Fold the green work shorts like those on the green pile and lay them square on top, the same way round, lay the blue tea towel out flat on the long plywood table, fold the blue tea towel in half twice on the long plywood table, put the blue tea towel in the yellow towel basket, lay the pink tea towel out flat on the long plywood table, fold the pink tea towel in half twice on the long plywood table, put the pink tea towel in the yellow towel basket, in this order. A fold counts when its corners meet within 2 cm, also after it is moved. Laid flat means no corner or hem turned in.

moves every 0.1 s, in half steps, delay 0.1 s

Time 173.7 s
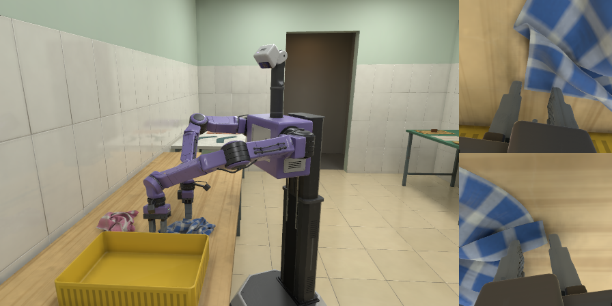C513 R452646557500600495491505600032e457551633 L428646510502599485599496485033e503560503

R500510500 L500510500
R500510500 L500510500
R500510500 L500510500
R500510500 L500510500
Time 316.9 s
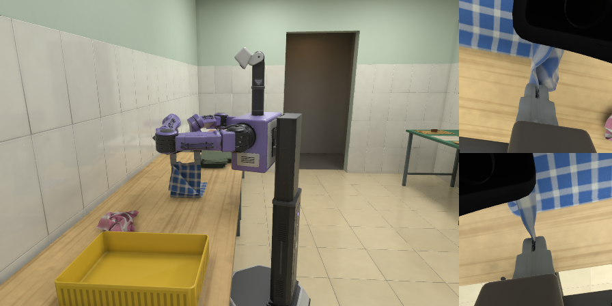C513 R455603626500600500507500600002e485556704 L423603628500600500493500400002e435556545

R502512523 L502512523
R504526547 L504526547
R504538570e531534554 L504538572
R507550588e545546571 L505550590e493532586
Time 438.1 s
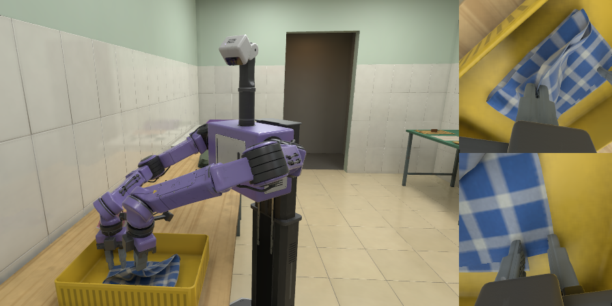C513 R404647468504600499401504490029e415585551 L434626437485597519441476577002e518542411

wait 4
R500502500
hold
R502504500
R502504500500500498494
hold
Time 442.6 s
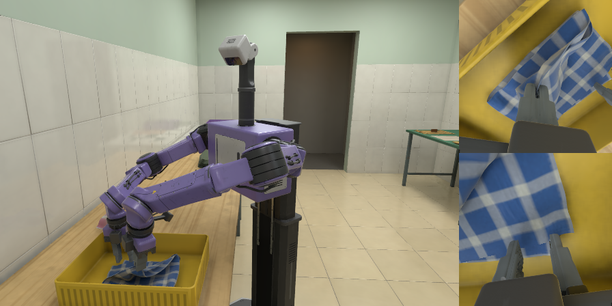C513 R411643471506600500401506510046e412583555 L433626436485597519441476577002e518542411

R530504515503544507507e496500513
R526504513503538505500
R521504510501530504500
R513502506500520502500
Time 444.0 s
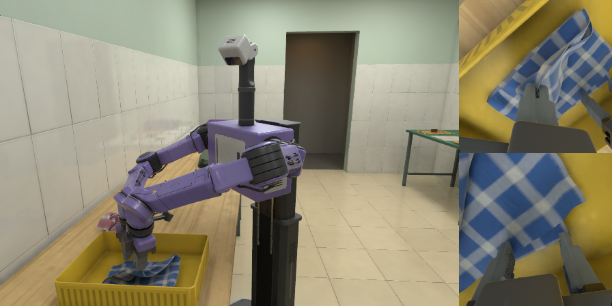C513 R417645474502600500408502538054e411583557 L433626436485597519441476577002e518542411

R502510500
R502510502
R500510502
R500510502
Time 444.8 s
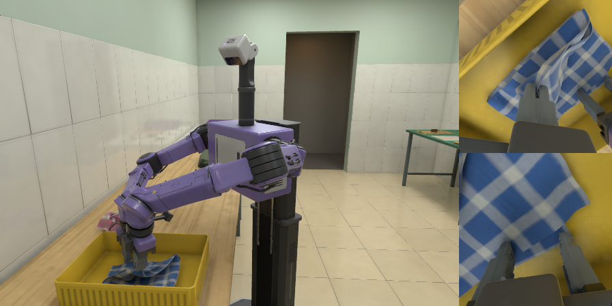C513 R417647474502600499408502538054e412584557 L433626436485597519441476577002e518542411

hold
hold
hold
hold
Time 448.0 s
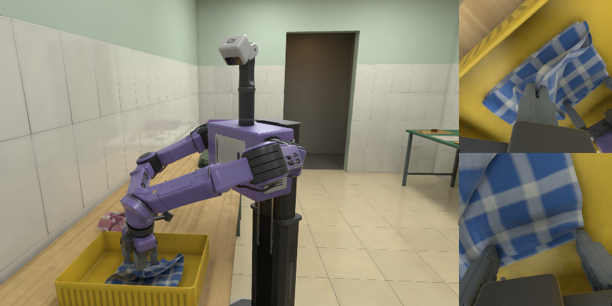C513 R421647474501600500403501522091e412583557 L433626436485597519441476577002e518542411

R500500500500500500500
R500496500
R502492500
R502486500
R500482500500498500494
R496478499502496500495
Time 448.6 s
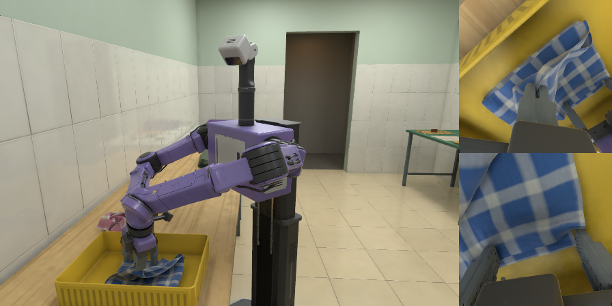C513 R422647474501600500403501522091e411583557 L433626436486597519441476577002e518542411

R490476498502492500493
R482470499502490502500
R476462498500486502484e494484501
R472458497500484502500e494484501
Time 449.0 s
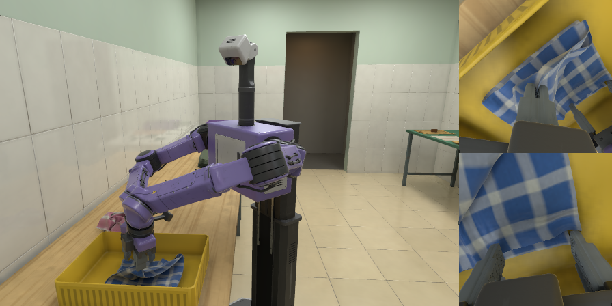C513 R420643474501600500402501519079e411580557 L433626436485597519441476577002e518542411

R472456497500482500495e494482501
R474462498500484500500e496486499
R478466498500488500500
R488478498500492500500
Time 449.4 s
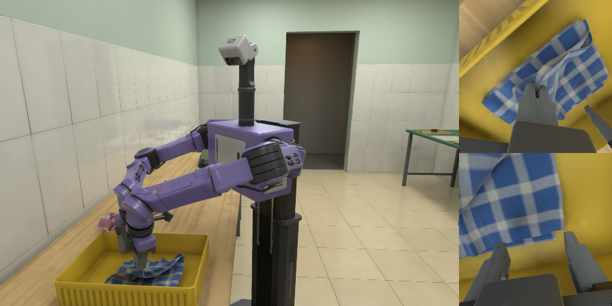C513 R416636473500600500400500510065e410577557 L433626436485597519441476577002e518542411

hold
R498496500
hold
hold
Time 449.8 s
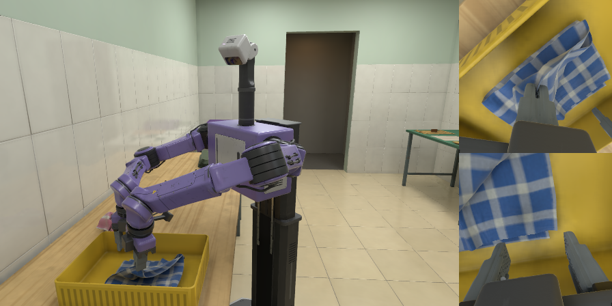C513 R415634473500600500400500507065e409577557 L433626436485597519441476577002e518542411

R500502502500502500500
R504506503500506500500
R506510503500512500500
R508512503500514500495
R508514503500516500500
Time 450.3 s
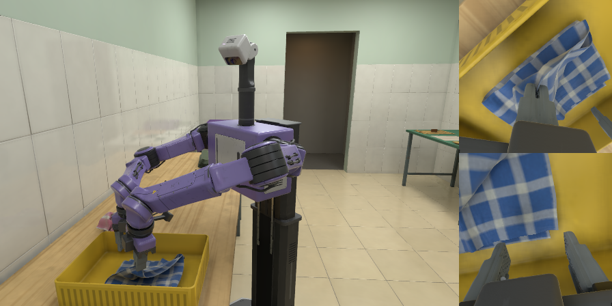C513 R415635473500600500401500511065e409577557 L433626436485597519441476577002e518542411

R508514503500516500500
R510514504500516498500
R509512506500516498500
R509512506500516498500
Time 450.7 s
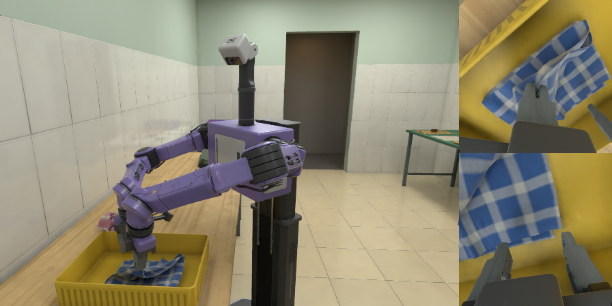C513 R416637474501600500402500520060e409577557 L433626436485597519441476577002e518542411

R507514505498516500497
R508514503498516500500e501512506
R508514503498516500500
R508514503500516498500
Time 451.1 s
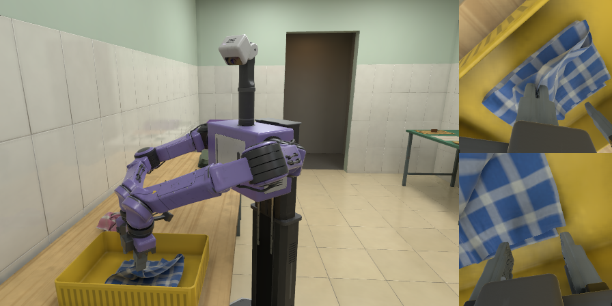C513 R418639475501600500404501528057e409578558 L433626436485597519441476577002e518542411

R508512503500516498500
R507514505500516498500
R510512504500516500497
R509514506500516500500
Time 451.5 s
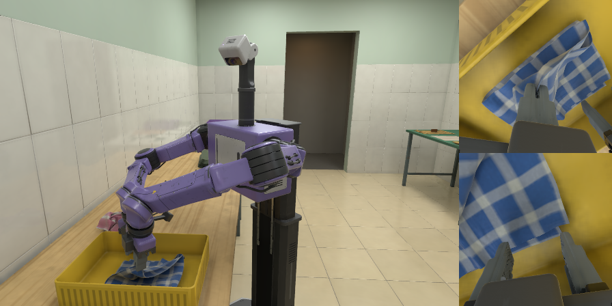C513 R419641475502600500407502536056e409579558 L433626436485597519441476577002e518542411

R508512503500514500500
R507514505498516500500
R506512503498512500500
R504512503
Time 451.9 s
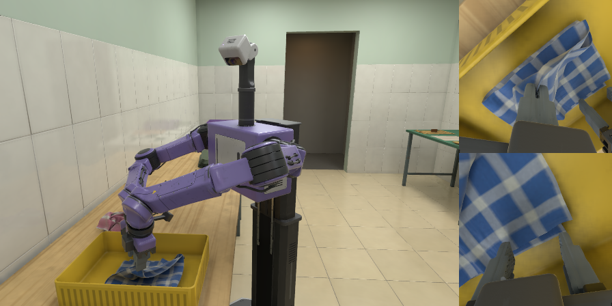C513 R420643476502600499410502543054e409579559 L433626436485597519441476577002e518542411

R502510500500504500500e504512501
R502510500
R502510500
R500510500
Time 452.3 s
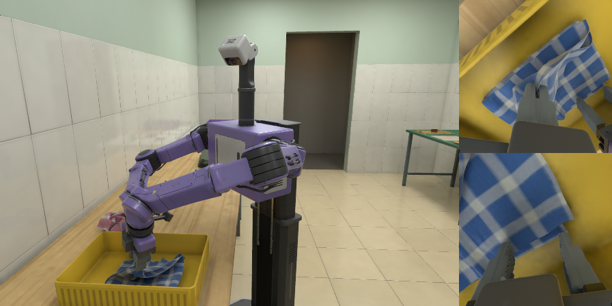C513 R420645476502600499411502546054e410581559 L433626436485597519441476577002e518542411

R500510500
R500510500
R500512500
R500512500
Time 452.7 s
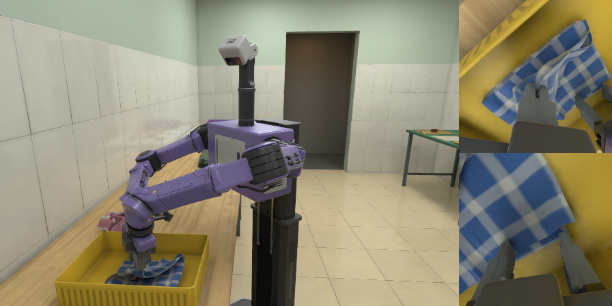C513 R420646476502600499411502546054e410582559 L433626436485597519441476577002e518542411

R500510502
R500510502
R500500500
hold
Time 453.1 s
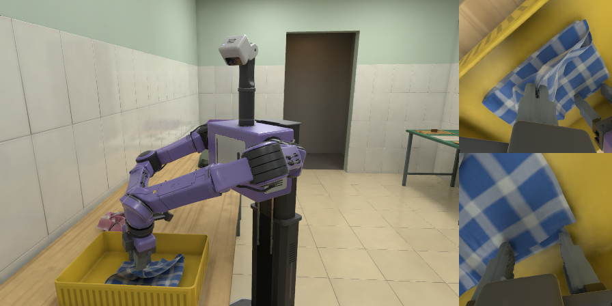C513 R420647476501600499411502546054e410582559 L434626436485597519441476577002e518542411

R500500500
hold
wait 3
R502502500500500498500
hold
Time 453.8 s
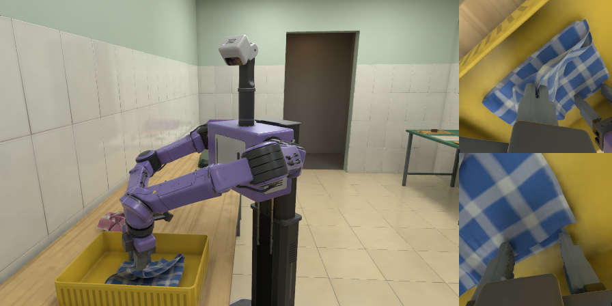C513 R420647476502600499411502546054e410582559 L433626436485597519441476577002e518542411

R502504500
R502504500500500498504
R504504501500498498500
R504504503500494498504
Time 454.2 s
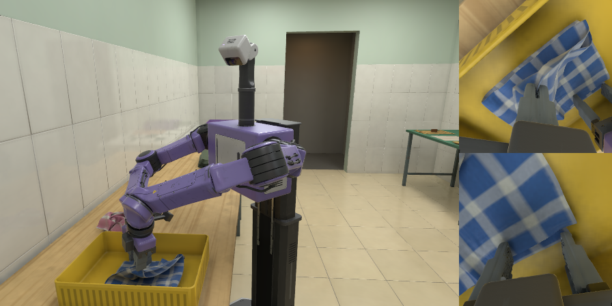C513 R421647476502600499411503546058e410582559 L434626436485597519441476577002e518542411

R506504501500492500500
R506504501500490500504
R508504501500490500500
R508504501500490498503
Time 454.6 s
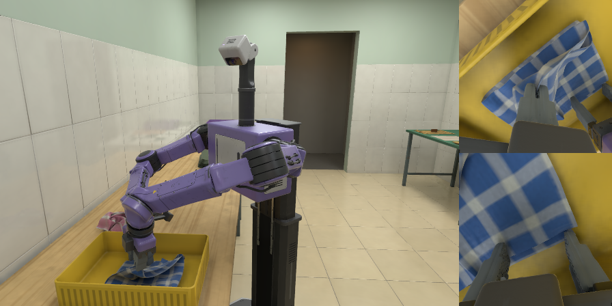C513 R421647476502600499409502542066e410582559 L434626436485597519441476577002e518542411

R508502501500490498500
R508504501500492498504
R508504499500492498500
R508504499500492500504
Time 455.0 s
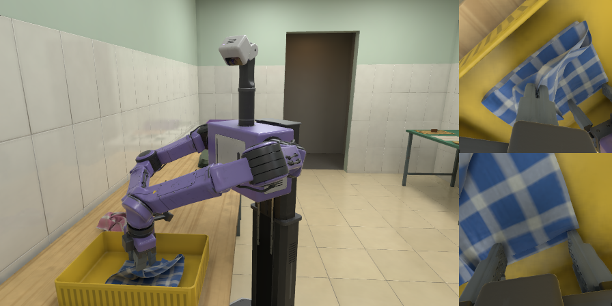C513 R422647476502600499407502538073e410582559 L434626436485597519441476577002e518542411

R508504499500492498500
R508504501500492498497
R506502501500494498490
hold
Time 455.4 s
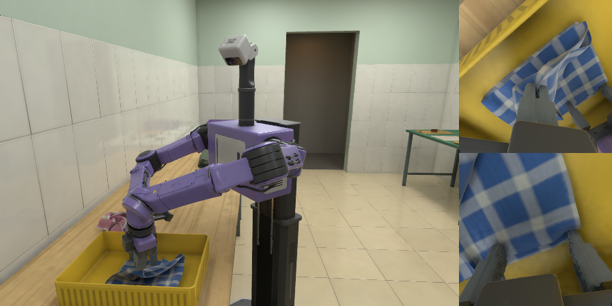C513 R423647476502600500406502534068e410582559 L433626436485597519441476577002e518542411

R502504500500498498509
hold
hold
hold
hold
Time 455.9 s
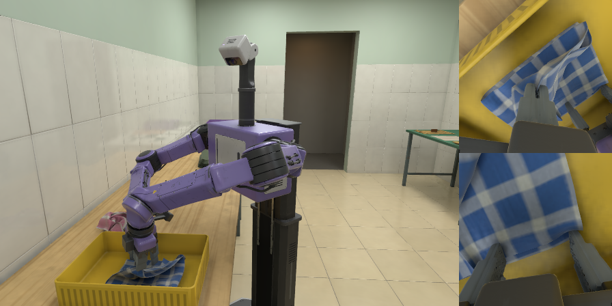C513 R423647476502600500406502533077e410582559 L434626436485597519441476577002e518542411

hold
R500496500500500500500
R500492500
R500486500
R500482500
R496478499500494500500
R490476498500488500500
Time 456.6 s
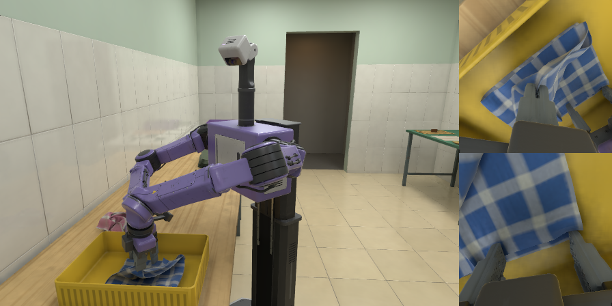C513 R423646476502600500406502533077e410581559 L433626436486597519441476577002e518542411

R484470497500482500500
R478464498500476502500e496488501
R474458498500472502500
R474456498500472502500
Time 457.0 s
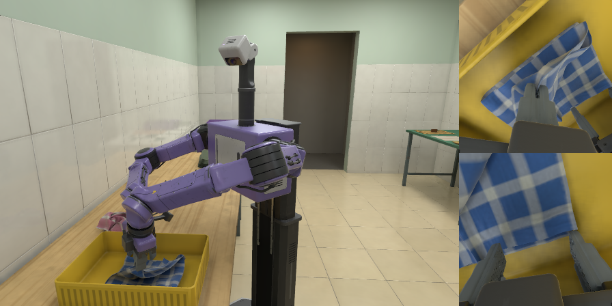C513 R421642476502600500403502525077e409578559 L433626436485597519441476577002e518542411

R476460498500474502500
R482468499500478502500
R488478498
hold
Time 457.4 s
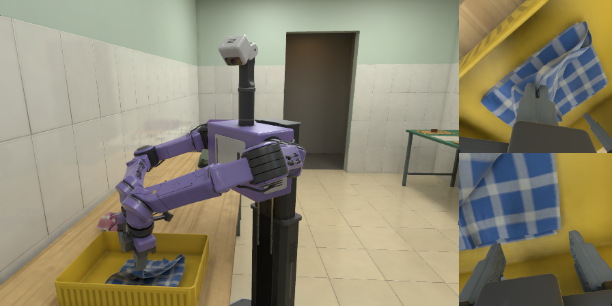C513 R418635476501600500401501511077e408576559 L433626436485597519441476577002e518542411

R498496500500496500500
hold
hold
hold
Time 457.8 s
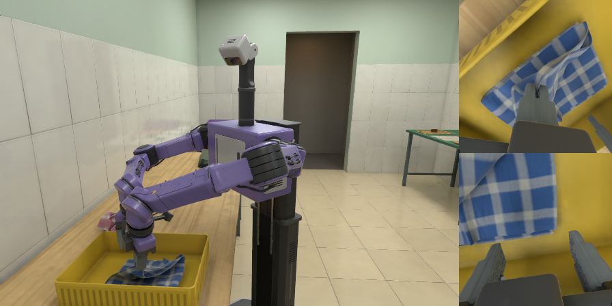C513 R417634475501600500400501508077e408575559 L433626436485597519441476577002e518542411

R500500500500500500488
R504502499
R509504497
R513506498500502500500
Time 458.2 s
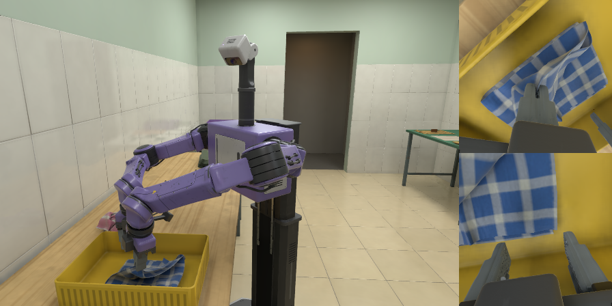C513 R417634475501600500400501508065e408575559 L433626436485597519441476577002e518542411

R513506496
R515506496
R515508496500502500483e505512497
R514508498
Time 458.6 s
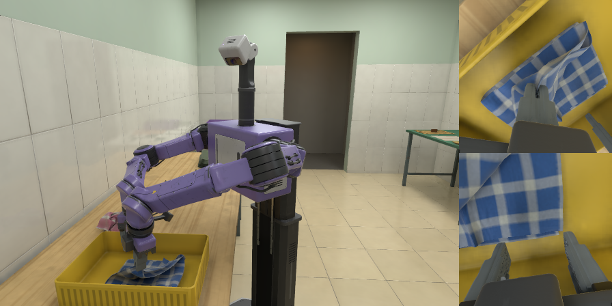C513 R419635475501600500400501509062e408575558 L433626436485597519441476577002e518542411

R514508498
R513506496500502500500
R513506496
R515506496
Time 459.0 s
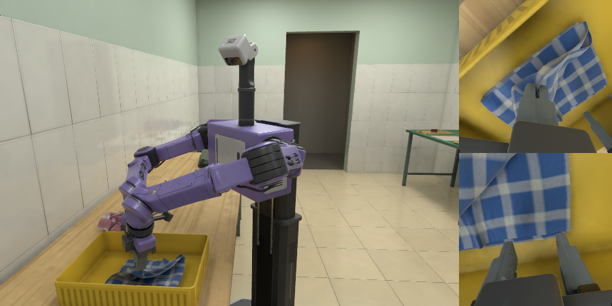C513 R422636474501600500400501510048e409577557 L433626436485597519441476577002e518542411

R515508496500502498500
R515508496
R514508498
R514508498500502500483
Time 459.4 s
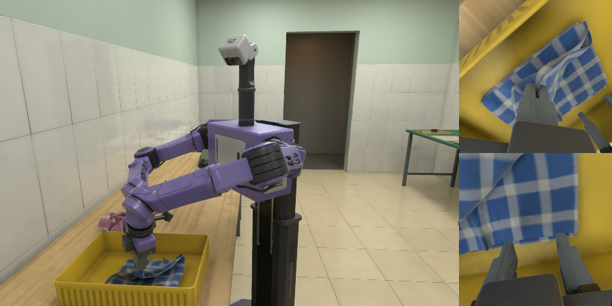C513 R424637474501600500401501510048e409577557 L433626436485597519441476577002e518542411

R514508498
R513508496500502500500
R513506496
R513506496
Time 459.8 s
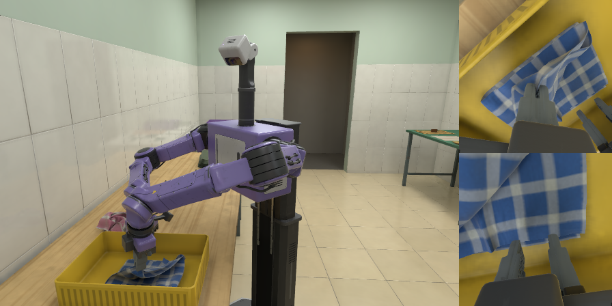C513 R426639473501600500401501511031e410578556 L433626436485597519441476577002e518542411

R515506496500502500500
R514508498
R514508498
R514508498500502498500
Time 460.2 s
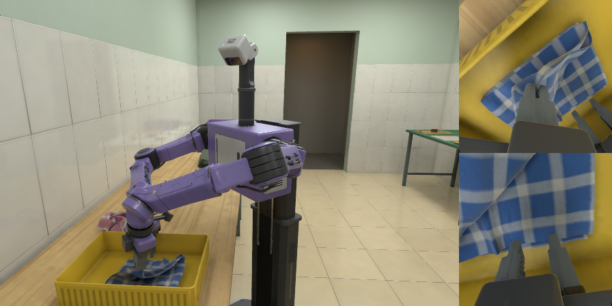C513 R428640473501600500401501512031e410578555 L433626436485597519441476577002e518542411

R515506496498502498489
R515506496
R515508496500502500500
R515508496500502500500e505510495
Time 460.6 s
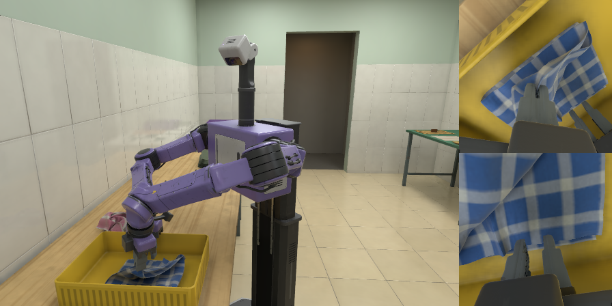C513 R430641472502600499401502513020e411579554 L433626436485597519441476577002e518542411

R515508496e507514495
R515508496e505510495
R511506498e505508497
R506508499e503504496
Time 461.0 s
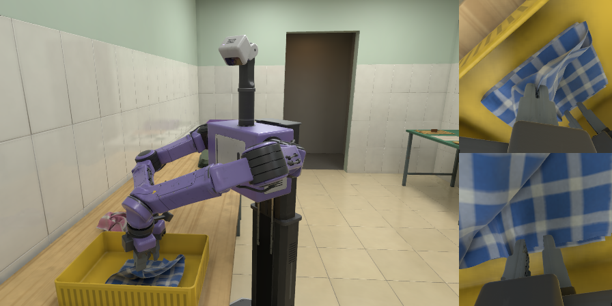C513 R432642472502600500401502514020e411580553 L433626436485597519441476577002e518542411

R502510500
R502510500
R500512500
R500510500
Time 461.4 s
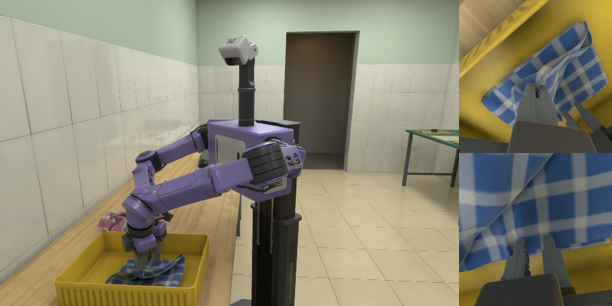C513 R433644472502600500401502514020e412581553 L433626436485597519441476577002e518542411

R500512500
R500510500
R500510500
R500510500
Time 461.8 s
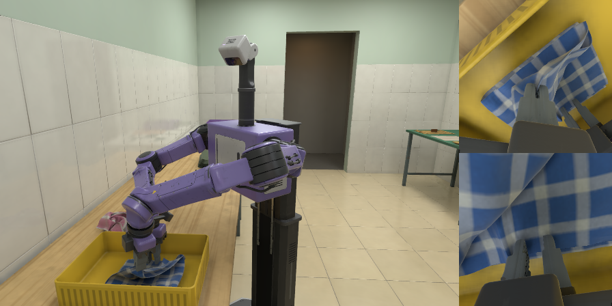C513 R433645472502600500401502514020e412581553 L433626436485597519441476577002e518542411

R500510500
R500510500
R500510500
R500510500
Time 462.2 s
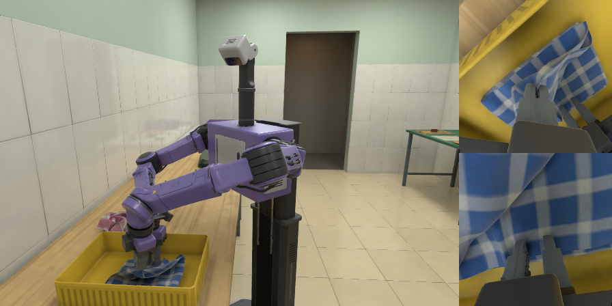C513 R433647472502600500401502514020e412582553 L433626436485597519441476577002e518542411

R500510502
R500500500
hold
hold
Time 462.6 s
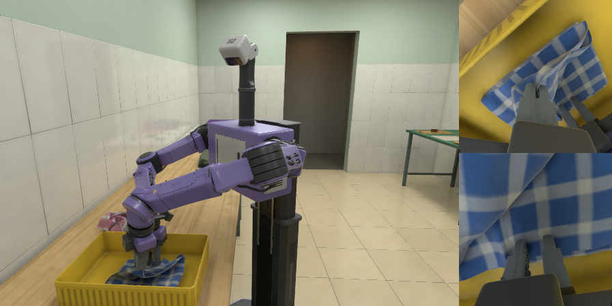C513 R433647472502600500401502514020e413582553 L434626437485597519441476577002e518542411

hold
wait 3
R502502502500502498500
R502502502500502498507
R504502501
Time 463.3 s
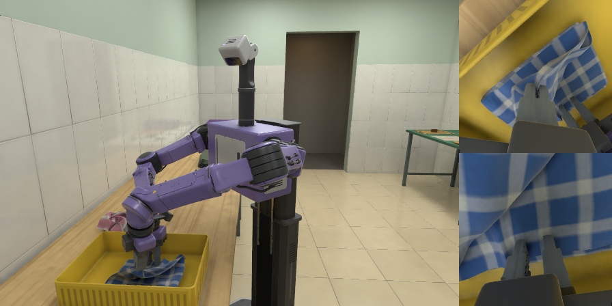C513 R433647472502600500401502514022e412582553 L433626436485597519441476577002e518542411

R506502501500500498506
R508502499
R510504500500498498507
R512502500
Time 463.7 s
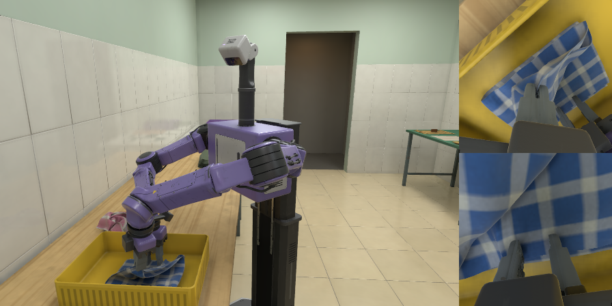C513 R433647472503600500401503514032e412582553 L433626436485597519441476577002e518542411

R513502498500498500507
R513502498
R511504498498500500506
R510504500498500498500
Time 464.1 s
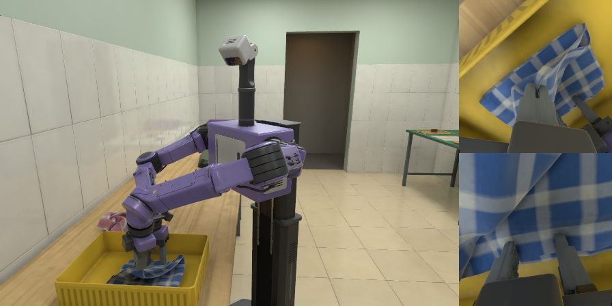C513 R435647471503600500401503514050e413582552 L433626436485597519441476577002e518542411

R510502500500500498507
R512504500
R511504498500500500506
R513502498
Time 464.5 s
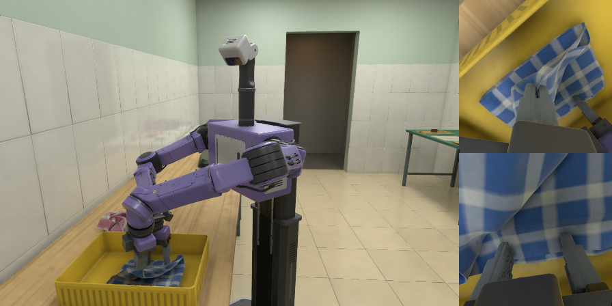C513 R437647471503600500401503514058e413582552 L433626436485597519441476577002e518542411

R513502498500500500506
R512504500
R510502500500498500506
R510502500
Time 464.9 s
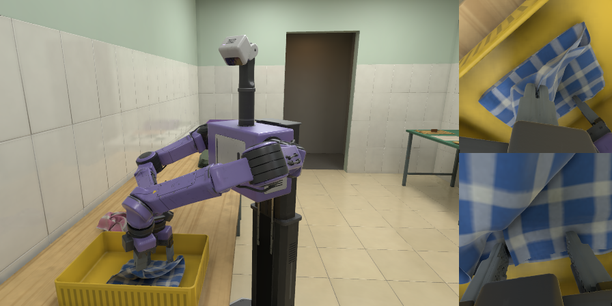C513 R438647471503600500401503514076e413581551 L433626436485597519441476577002e518542411

R510502500500500500506
R513504498
R511504498
R508502499
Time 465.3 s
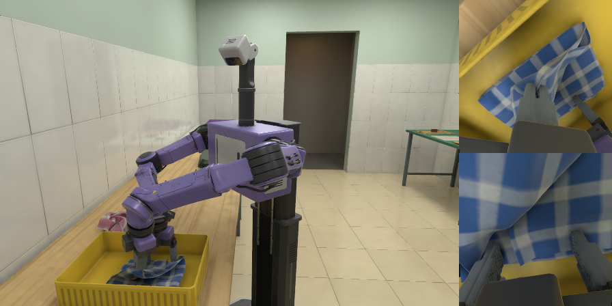C513 R440647471502600500401502514082e413581551 L433626436485597519441476577002e518542411

hold
R504502501
hold
hold
R502498500500500500497
